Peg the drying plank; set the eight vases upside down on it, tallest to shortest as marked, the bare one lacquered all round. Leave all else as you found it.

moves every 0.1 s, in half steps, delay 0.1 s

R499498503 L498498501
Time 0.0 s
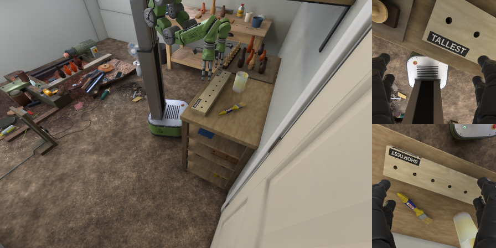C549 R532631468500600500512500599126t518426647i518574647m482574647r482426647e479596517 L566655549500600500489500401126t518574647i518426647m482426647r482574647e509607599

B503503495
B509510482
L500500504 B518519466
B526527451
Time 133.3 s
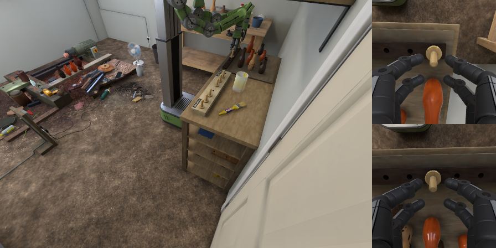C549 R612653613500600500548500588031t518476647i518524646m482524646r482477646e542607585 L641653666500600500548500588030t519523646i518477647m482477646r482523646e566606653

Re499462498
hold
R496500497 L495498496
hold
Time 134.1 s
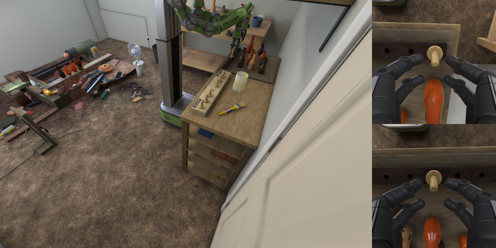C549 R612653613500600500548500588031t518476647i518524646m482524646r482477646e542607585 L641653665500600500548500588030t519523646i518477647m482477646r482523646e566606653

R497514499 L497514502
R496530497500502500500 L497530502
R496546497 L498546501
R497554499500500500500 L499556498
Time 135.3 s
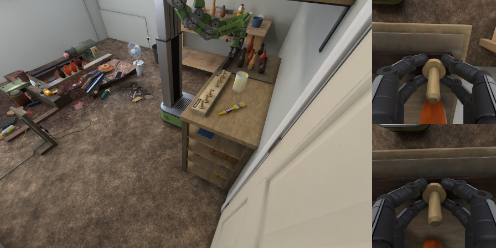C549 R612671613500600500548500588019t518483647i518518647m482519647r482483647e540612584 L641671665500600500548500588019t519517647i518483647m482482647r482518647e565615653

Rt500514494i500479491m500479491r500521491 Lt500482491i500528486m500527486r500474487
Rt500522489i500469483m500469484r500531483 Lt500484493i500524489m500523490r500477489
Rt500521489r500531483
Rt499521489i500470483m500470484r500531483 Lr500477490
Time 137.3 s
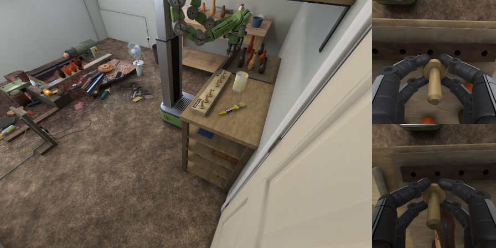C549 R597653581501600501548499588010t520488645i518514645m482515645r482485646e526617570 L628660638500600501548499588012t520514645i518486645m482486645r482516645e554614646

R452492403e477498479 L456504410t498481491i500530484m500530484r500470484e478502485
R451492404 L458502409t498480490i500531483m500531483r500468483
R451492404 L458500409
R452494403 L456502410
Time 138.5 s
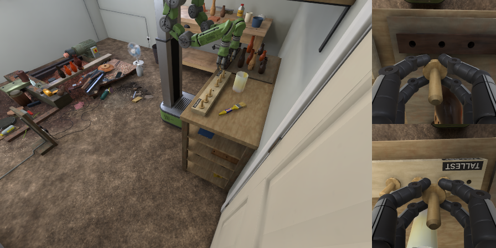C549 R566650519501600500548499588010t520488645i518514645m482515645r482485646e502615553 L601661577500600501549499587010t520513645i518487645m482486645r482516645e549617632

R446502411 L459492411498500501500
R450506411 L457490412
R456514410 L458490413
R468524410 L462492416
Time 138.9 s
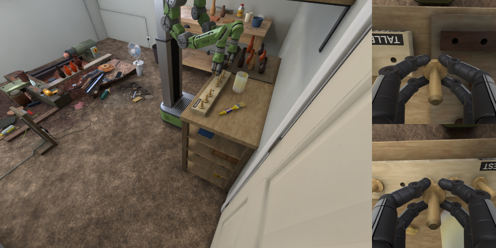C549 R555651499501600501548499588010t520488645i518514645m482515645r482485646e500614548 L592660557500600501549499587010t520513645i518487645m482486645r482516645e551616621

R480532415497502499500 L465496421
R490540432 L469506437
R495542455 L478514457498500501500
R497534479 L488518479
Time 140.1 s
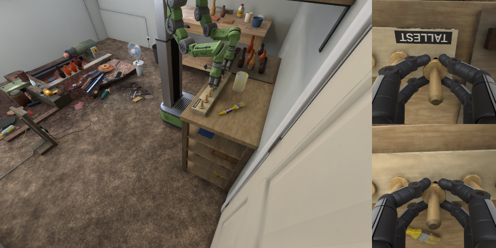C549 R551664479502600500549500587010t520488645i518514645m482515645r482485646e503620538 L583664539499600500549500587011t520514645i518487645m482486645r482517646e551615608

R501496506
Re494456510
Re493458508
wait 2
R499500503 L499502503
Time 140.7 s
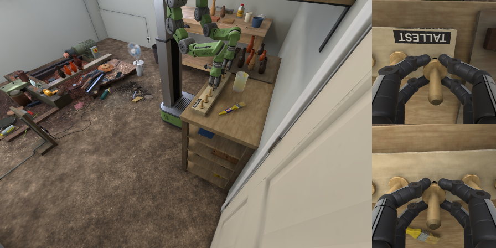C549 R551664480502600499549500587010t520488645i518514645m482515645r482485646e503620539 L584664539499600500549500587011t520514645i518487645m482486645r482517646e551615608

R498504505497500499500 L501506502
R498508505 L501506502
R500508504 L500506504
R499506503 L499508503
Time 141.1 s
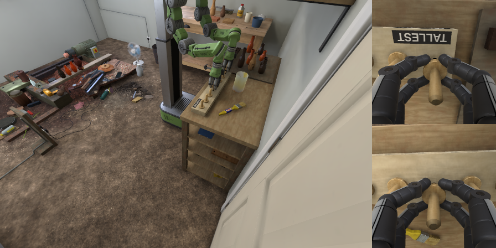C549 R551665480502600498549500587010t520488645i518514645m482515645r482485646e502621539 L584665539499600500549500587011t520514645i518487645m482486645r482517646e552615608

R499508503 L499510503
R499508503 L499508503
R499508503 L499508503
R499508503 L499508503
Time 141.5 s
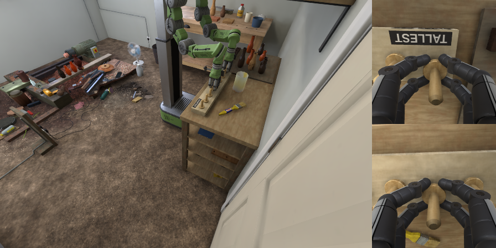C549 R551667480502600498549500587010t520488645i518514645m482515645r482485646e502622540 L584667539499600500549500587011t520514645i518487645m482486645r482517646e551616608

R499508503 L499508503
R499506503 L499508503
R498506501 L499508503
R498508501 L499508503
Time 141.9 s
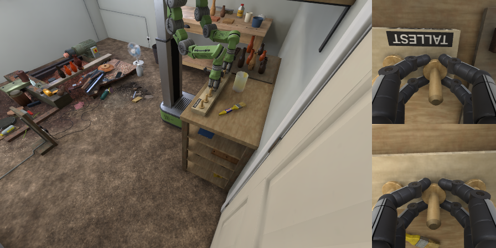C549 R551669480502600498549500587010t520488645i518514645m482515645r482485646e502622540 L584669539499600500549500587011t520514645i518487645m482486645r482517646e551617608

R499510503 L499508503
L499506503
R499500503
hold
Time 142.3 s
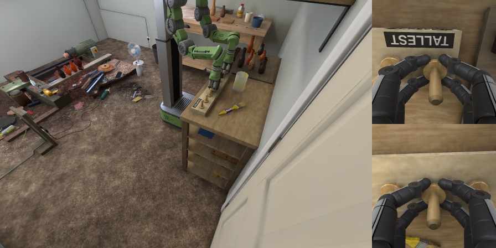C549 R551671480502600498549500587009t520488645i518514645m482515645r482485646e502623540 L584671539499600500549500587011t520514645i518487645m482486645r482517646e551618608

hold
R499502503t499518490i500471484r500531483 L499502503t499488494i500520490m500521490r500478490
R499504503t499510495i500480491m500480491r500522490 L499504503t499494497i500512494m500513494r500485494
Rt499497500i500498499m500497498r500504498 Lt499504500i500498499m500498499r500499499
Rt499488502i500509502m500508501r500492501 Lt499511501i500489501m500489501r500508501
Rt499487502i500511502m500510501r500491501 L501504502t499512502i500488502m500489502r500510502
Rt498488502i500512502m500510502r500491501 L501502502t498510502i500489502m500489502r500511502
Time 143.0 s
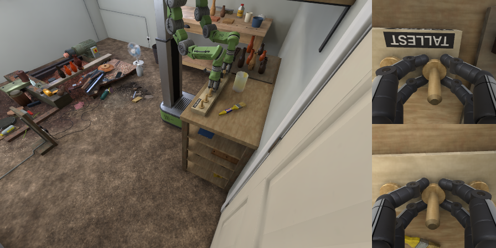C549 R551671480502600498549501587015t520485645i518515645m482517645r482482646e502623540 L584671539499600500549500587019t520518645i518483645m482483645r482518645e551618608

R499502503t498490502i500512502m500505501r500492501 L499490503t499507501i500491501m500491501r500509501
R499500503i500511502 L499472503t499504501m500493501r500507501
R499496503r500499500 L501448502t500499500i500499500m500499500r500502500
R497492504t500503499i500496499m500494498r500507498 L499434503t500502500i500498500m500497500r500503500
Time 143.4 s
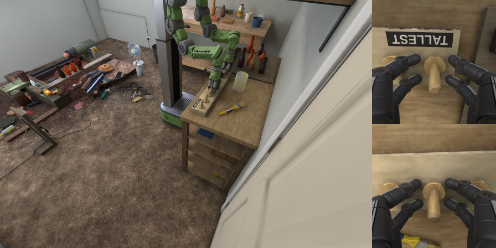C549 R551671480502600498549501587036t518473647i518525646m482525647r482473647e502623540 L584668539499600500549500587041t518529647i518471647m482472647r482528647e551617608

R497486504t501514496i500482495m500483495r500518495 L505432504500504500500t500507500i500493500m500493500r500507500
R499482503t501522492i500469488m500472489r500528489 L515436510500510500500i500493500
R499482503t500499501i500503502m500506502r500496502 L536442519500516500500i500495500
R499480503i500513505 L557446528500522500500
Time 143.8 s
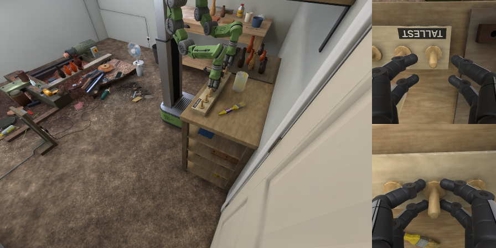C549 R551669480502600498549500587010t519485643i518511642m482510642r482489642e502622540 L586654540499600500552501586052t518534647i518466647m482466647r482534647e553611607

R501478502 L574448534500526500500
R501476502 L583454538500528500500
R499474503m500502500 L587460541500528500500
R499476503t500499500r500499500 L590466541501528497500
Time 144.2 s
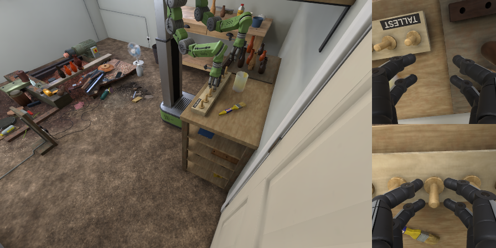C549 R551664480502600498549500587031t518476647i518523647m482524647r482477647e502621539 L601644547499600500567501575055t518535647i518465647m482464647r482535647e560603608

R499478503 L591472543501530497500
R499480503 L592480542499532498500
R499482503 L592488542500532500500
R498484501 L592494542501530497500
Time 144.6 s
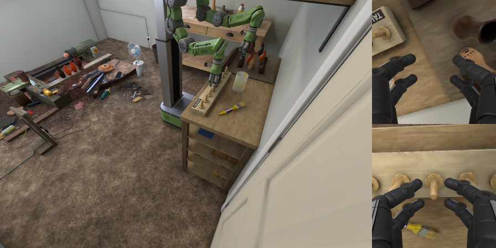C549 R551660480502600498549500587032t518475647i518524647m482524646r482476647e503619539 L621638555499600500582501557055t518535647i518465647m482464647r482535647e570596609

R498486501 L584498540501528497500
R499488503 L572502535499524498500
R499490503 L553502525499518498500
R498492501 L533502518499512498500
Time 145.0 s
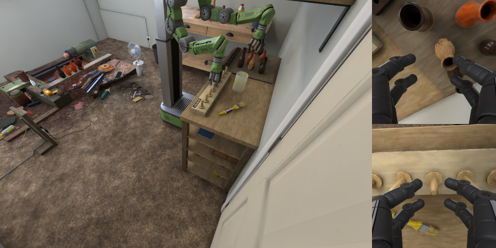C549 R551657480502600498549500587032t518475647i518524647m482524646r482476647e503617539 L640637563499600500592501539055t518535647i518465647m482464647r482535647e581590610

L515500510499506498500
hold
L498498501
R499498503
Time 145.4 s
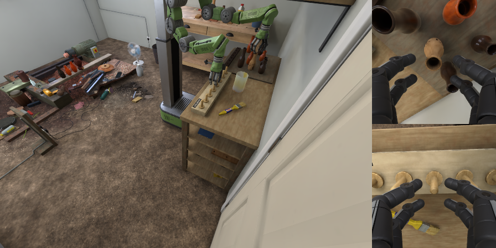C549 R551656480502600498549501587032t518475647i518524647m482524646r482476647e503617538 L645638566499600500594501533055t518535647i518465647m482464647r482535647e584589611

hold
hold
hold
L497500502
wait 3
L499514503
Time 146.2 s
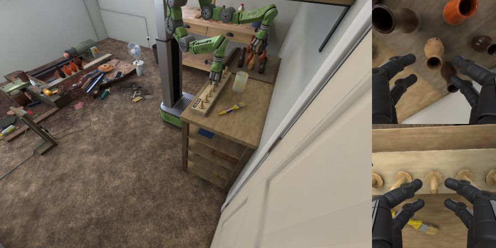C549 R551656480502600498549501587032t518475647i518524647m482524646r482476647e503617538 L645638565500600500594500533055t518535647i518465647m482464647r482535647e583589611

L497530504
L497548504e497520502
L498560501501500497500
L498568501
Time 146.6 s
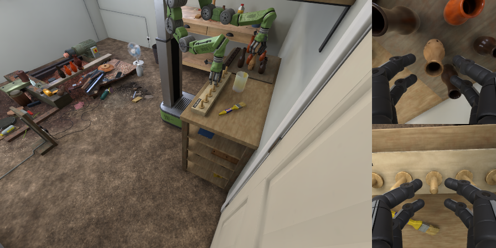C549 R551656480502600498549500587032t518475647i518524647m482524646r482476647e503617538 L645644565499600500594501533055t518535647i518465647m482464647r482535647e583592611

L499566503t500497500i500503500m500503500r500497500
L497556504t500494500i500505500m500505500r500495500
L499544503i500505500m500505500r500495500
L499534503t500494500i500505500m500505500r500495500
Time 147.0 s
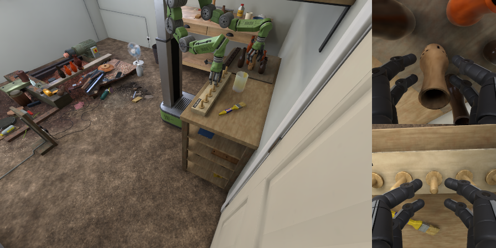C549 R551656480502600498549500587032t518475647i518524647m482524646r482476647e503617538 L645659565500600501594500533050t518533647i518467647m482466647r482533647e582599611

L499524503t500494500i500505500m500506500r500495500
L497512502t500494500i500505500m500506500r500495500
Lt500497500i500506500m500506500r500495500
Lt500498499i500502499m500502499r500498499
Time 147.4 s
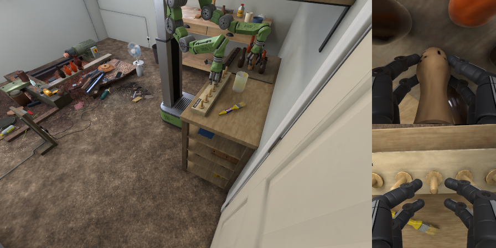C549 R551656480502600498549501587032t518475647i518524647m482524646r482476647e503617538 L645664565500600500594499533039t518526647i518472647m482472647r482528647e582601611

Lt500488496i500515495m500515495r500485495
Lt500478492i500527489m500528489r500472489
Lt500476491i500531488m500531487r500469488
Lt500482493i500525491m500526491r500475491
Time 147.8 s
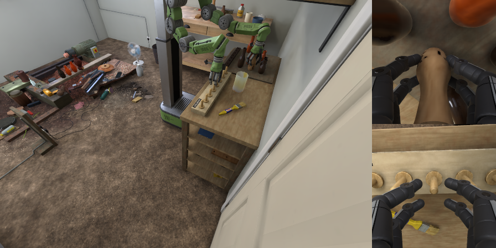C549 R551656480502600498549500587032t518475647i518524647m482524646r482476647e503617538 L645665565500600500594499533034t518524646i518474646m482474646r482526646e582601611

hold
Li500526491
hold
R498498501498498501500t500498500i500503500m500503500r500497500 L499496503
R498492497494498501500t500492500i500509500m500509500r500492500 L499486503
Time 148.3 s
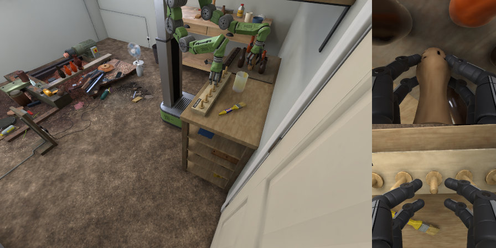C549 R551656480502600498549501587033t518475647i518524647m482524646r482476647e503617538 L645665565500600500594499533033t519523646i518474646m482474646r482525646e582601611

R498484488489496501500t500490500i500510500m500510500r500490500 L499474503
R498478476480492502500t500493500 L499464503498500497500
R497472467474490503500 L501458506498498492500
R498472460471488505500 L507460512501498486500t499480493i500529489m500529489r500472490
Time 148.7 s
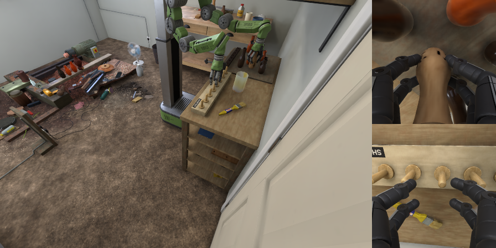C549 R551653476501599487544511589051t518466647i518533647m482534646r482466647e503617539 L645659566503600500594498534033t519523646i518474646m482474646r482525646e581600612

R499476453466486505500 L512464516500496479500t499478491i500532487m500532486r500469487
R498482448464486504500 L517466522500496475500t499476490i500535485m500535484r500466485
R498484448465486503500 L524466530499496470500
R496490447465486503500 L529466534498494469500
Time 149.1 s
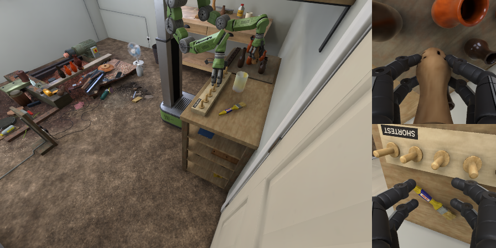C549 R551648464500593463535534587052t518466647i518534647m482534646r482466647e503619540 L649651570519598500592482536033t519523646i518474646m482475646r482525646e577603615

R495494446464486504500 L532468537498494469500
R495498446464486506500 L535472538498494469500
R495502446464486506500 L535476538499494470500
R495506446464486504500 L536478539499494470500
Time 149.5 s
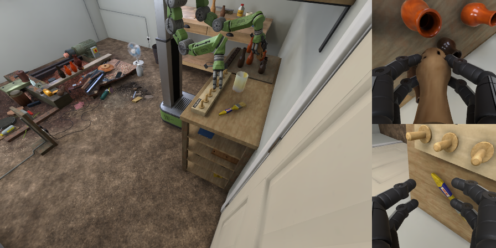C549 R550647451501581441524557579052t518466647i518534647m482534646r482466647e502623542 L657644577541591500583462541033t519523646i518474646m482475646r482525646e571608620

R496508447464484504500 L536480539498496469500
R497510449465484503500 L534486540498496469500
R498508451465486503500 L534490540500494468500
R502504455464486504500 L532494541500494468500
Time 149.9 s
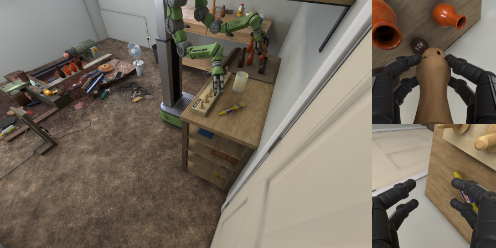C549 R550648438506563423513576563052t518466647i518534647m482534646r482466647e499628544 L666640586561579501571445544033t519523646i518474646m482475646r482525646e567614625

R511500462464486504500 L531496540498494469500
R521490472468484500500 L529498539498494469500
R530480481470482496500 L525500536498494469500
R542470488471480493500 L523496533498496469500
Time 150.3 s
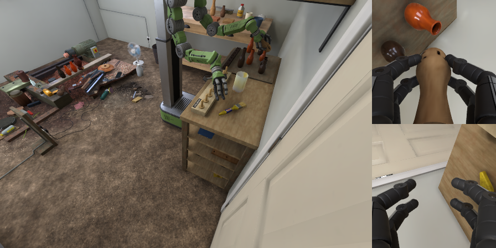C549 R554646430515542411506590544052t518466647i518534647m482534646r482466647e497631546 L673639594578563503554430547033t519523646i518474646m482475646r482525646e562620630

R549462493471478493500 L521490529498496469500
R552460498470476492500 L514482522496498468500
R554460502472474491500 L511472515494500469500
R555458508474474490500 L508464509492504470500i501535485m501535485r501466485
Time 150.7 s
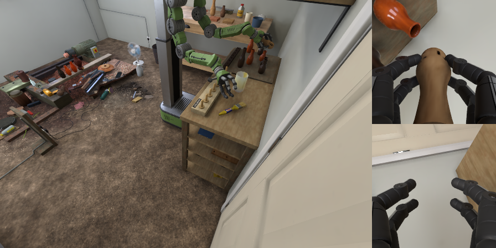C549 R565638428532521408505597524052t518466647i518534647m482534646r482466647e497632546 L678636599590543504536421550033t519523646i518474646m482475646r482525646e556625634

R556458514475474489500 L505462504492508470500i501535485m501535485r501466485
R555456520475474489500 L500462500491508471500i501535485m501535485r501466485
R554456522474474487500 L498460497489510472500i501535485m501535485r501466485
R552456528474472487500 L495460496490512474500i501535485m501534485r501466485
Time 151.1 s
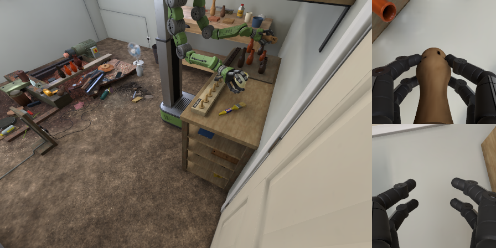C549 R579628432550501413510599507052t518466647i518534647m482534646r482466647e498632545 L679627599597523497521418554032t519523646i518474646m482475646r482525646e552628637

R552458535475472489500 L492458493490514474500i501535485m501534485r501466485
R549458539477472488500 L488460491490514474500i501535485m501534485r501466485
R549458542477472488500 L486460487490516474500i502535485m502534485r502466485
R546460545477472488500 L482460485489518476500i502535485m502534485r502466485
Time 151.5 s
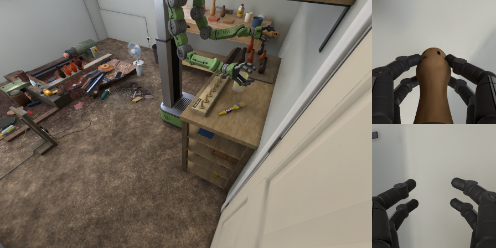C549 R591618439566481427519598492052t518466647i518534647m482534646r482466647e499633544 L678618597599503485511420558032t519523646i518474646m482475646r482525646e548631640

R542460550477470488500 L480462484489520476500i502535485m502534485r502466485
R540462555478470489500 L476462481489520476500i502535485m502534485r502466485
R538462559480470488500 L473462481490522478500i502535485m502534485r502466485
R534464561480470488500 L472462479491522480500i502535485m502534485r502466485
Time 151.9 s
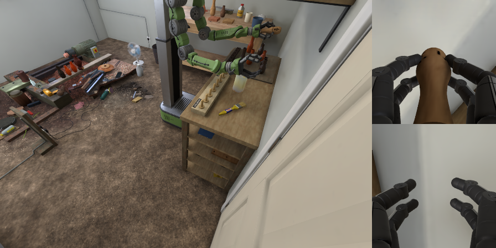C549 R601609451577464447530593482052t518466647i518534647m482534646r482466647e501633543 L673610592595484471506423564032t519523646i518474646m482475646r482525646e545633642

R532468560478470489500 L470466480491522480500i502535485m502534485r502466485
R529470564478470489500 L466466480492524482500i502535485m502534485r502466485
R526472566478470489500 L462466478492526482500i502535485m502534485r502466485
R520474569479468491500 L459470477492526482500i502535485m502534485r502466485
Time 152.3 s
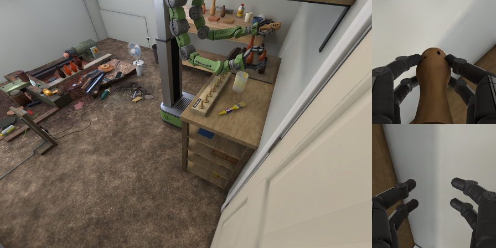C549 R608602465583451472543587475052t518466647i518534647m482534646r482466647e503632540 L666602587585469457507426567032t519523646i518474646m482475646r482525646e542632644

R519478570479468491500 L459472477495526482500i502535485m502534485r502466485
R517482571479470491500 L459474477496526484500i502535485m502534485r502466485
R512484571478470494500 L457480476497528486500i502535485m502534485r502466485
R508488571478468494500 L454484475498530488500i502535485m502534485r502466485
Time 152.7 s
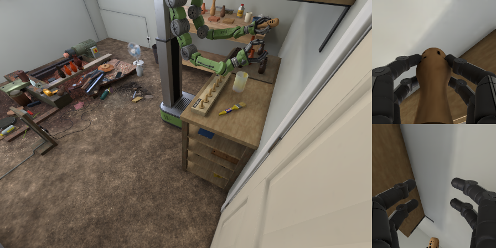C549 R612598482582443499554580473052t518466647i518534647m482534646r482466647e507631538 L657596581571458443512428569032t519523646i518474646m482475646r482525646e541630644

R506488572478468494500 L452486476499530487500i502535485m502534485r502466485
R503492571478470494500 L452490476502530487500i502535485m502534485r502466485
R501496571476470495500 L452496476504530491500i502535485m502534485r502466485
R497500568476470495500 L452500476505530493500i502535485m502534485r502466485
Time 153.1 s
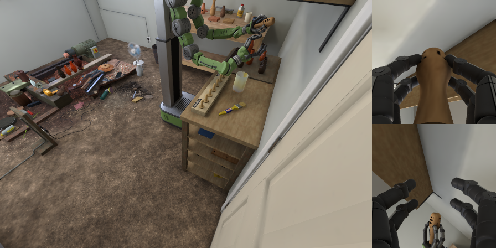C549 R614596498577442527564573474052t518466647i518534647m482534646r482466647e510630536 L646593575552452429521426565032t519523646i518474646m482475646r482525646e541630645

R495502565476470495500 L451504477506530494500i502535485m502534485r502466485
R494506563475470496500 L452506479509530495500i502535485m502534485r502466485
R491510562475470496500 L453510478509530495500i502535485m502534485r502466485
R490514560476470498500 L454514480511530496500i502535485m502534485r502466485
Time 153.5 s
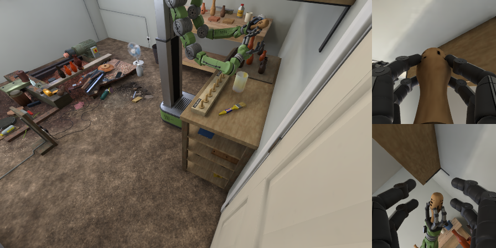C549 R612598513566447553571566477052t518466647i518534647m482534646r482466647e514627533 L635595569533455417531422555032t519523646i518474646m482475646r482525646e541630645

R488516557474472499500 L456518483514528497500i502535485m502534485r502466485
R486518553471472498500 L457522485515528498500i503535485m503534485r503466485
R486522549471472498500 L458526487516528500500i503535485m503534485r503466485
R488526544471474498500 L460528490518526499500i503535485m503534485r503466485
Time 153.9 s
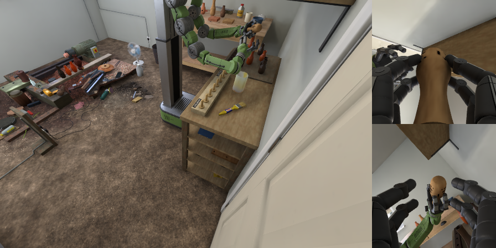C549 R610602525552458575577560480052t518466647i518534647m482534646r482466647e519624531 L625600565514464408540417539032t519523646i518474646m482475646r482525646e542629645

R486528540471474498500 L464530493519524501500i503535485m503534485r503466485
R487530537469476499500 L465534495522524502500i503535485m503534485r503466485
R488532532469476499500 L466536496522524502500i503535485m503534485r503466485
R490532526469478499500 L470536501522522502500i503535485m503534485r503466485
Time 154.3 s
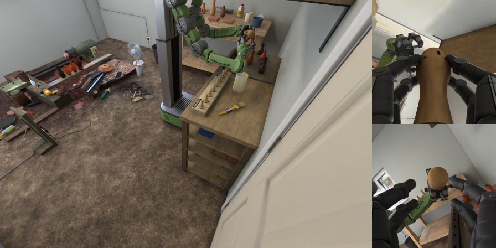C549 R607610534536476590581555482052t518466647i518534647m482534646r482466647e524620528 L617608563497478402547413518032t519523646i518474646m482475646r482525646e544629645

R492534523469480499500 L474536503523518501500i503535485m503534485r503466485
R494530517474482499500 L480534505522516502500i503535485m503534485r503466485
R496524514478486498500 L482528505517514502500t498476490i503535485m503534485r503466485
R499514519484492500500 L489518504514510501500i503535485m503534485r503466485
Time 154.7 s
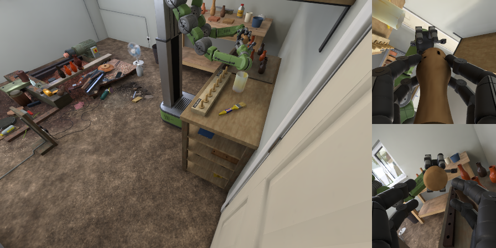C549 R605617539522494597584551484052t518466647i518534647m482534646r482466647e530615525 L611617563484494402549413497032t519523646i518474646m482475646r482525646e547628644

R500506525491496500500 L492512502510506501500t498478491i503531487m503531487r503470487
R499502519 L495506503t499477490i503533486m503533486r503468486
Lt499476490i503535485m503535485r503466485
Li503535485m503535485r503466485
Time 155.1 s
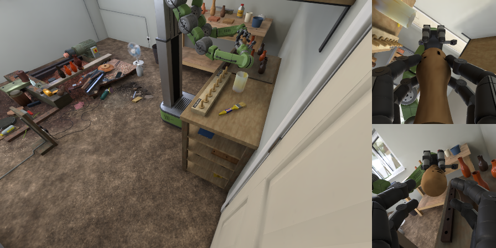C549 R605619542520500598585550483052t518466647i518534647m482534646r482466647e531615527 L610619564480499402550414490033t519523646i518474646m482475646r482525646e548627644

Li503535485m503535485r503466485
Li503535485m503535485r503466485
Li503535485m503535485r503466485
Li503535485m503535485r503466485
Li503535485m503535485r503466485
Li503535485m503535485r503466485
Li503535485m503535485r503466485
Li503535485m503535485r503466485
Li503535485m503535485r503466485
R498498505 Li503535485m503535485r503466485
R501498513497500499500 Li503535485m503535485r503466485
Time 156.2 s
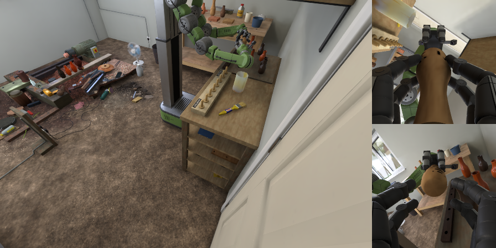C549 R605619542520500598585550483052t518466647i518534647m482534646r482466647e531615527 L610619564480499402549414490033t519523646i518474646m482475646r482525646e548627644

R503500521 Li503535485m503535485r503466485
R504500528 Li503535485m503535485r503466485
R504498528t500505500i500495500m500495500r500505500 Li503535485m503535485r503466485
R504498528 Li503535485m503535485r503466485
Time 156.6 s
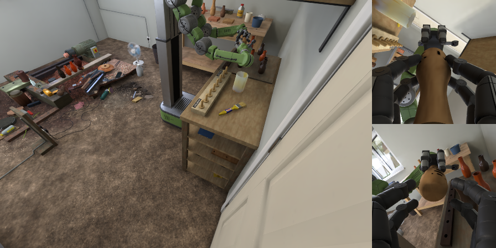C549 R607620547520501598585550482052t518466647i518534647m482534646r482466647e531616529 L610619564480499402549414490033t519523646i518474646m482475646r482525646e548627644

R503498526t500505500i500495500m500495500r500505500 Li503535485m503535485r503466485
R501498522t500505500i500495500m500495500r500506500 Li503535485m503535485r503466485
R500500516t500505500i500494500m500495500r500506500 Li503535485m503535485r503466485
R499500510t501500500i500494500m500495500r500506500 Li503535485m503535485r503466485
